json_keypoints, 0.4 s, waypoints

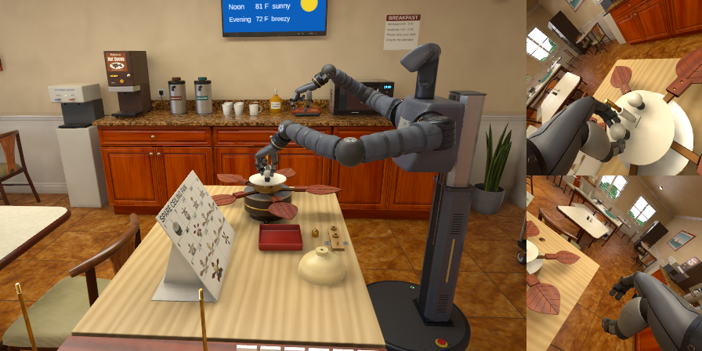R 520 -370 1174, 17 0 -99, 99 0 17, 41, tips 15 19 125, 24 75 125, 6 75 125, -10 40 66, -22 39 60. L 664 39 964, 1 1 -100, -87 48 0, 27, tips 15 -24 124, 24 -67 125, 6 -65 125, -9 -40 61, -21 -39 54. Base. Camera 573 1484 1437, 7 -95 -32, -100 -7 -1
{"right": {"points": [500.0, -369.5, 1292.1, 490.1, -370.1, 1168.6, 550.6, -369.9, 1179.0], "thumb": [14.9, 18.9, 124.6], "index": [23.7, 75.4, 125.4], "middle": [6.2, 75.3, 125.4], "ring": [-9.9, 40.2, 65.9], "little": [-21.6, 39.1, 59.8]}, "left": {"points": [663.5, 37.9, 1083.9, 644.0, 50.1, 963.9, 684.8, 27.5, 964.0], "thumb": [14.9, -24.3, 124.3], "index": [23.8, -66.7, 125.2], "middle": [6.3, -65.2, 124.9], "ring": [-9.3, -40.0, 60.5], "little": [-20.9, -39.1, 54.3]}, "base": [0.0, 0.0, 0.000]}

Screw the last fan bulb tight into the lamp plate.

{"right": {"points": [499.9, -369.4, 1292.1, 490.0, -370.0, 1168.7, 550.3, -369.8, 1179.0], "thumb": [15.0, 18.7, 124.6], "index": [23.6, 75.0, 125.4], "middle": [6.2, 75.3, 125.3], "ring": [-10.0, 40.2, 65.9], "little": [-21.2, 39.1, 59.5]}, "left": {"points": [663.6, 37.7, 1084.2, 638.7, 52.9, 964.1, 690.1, 24.4, 964.2], "thumb": [14.9, -18.7, 124.3], "index": [23.9, -74.3, 125.3], "middle": [6.3, -73.9, 125.0], "ring": [-9.4, -40.2, 62.3], "little": [-20.9, -39.1, 56.3]}}
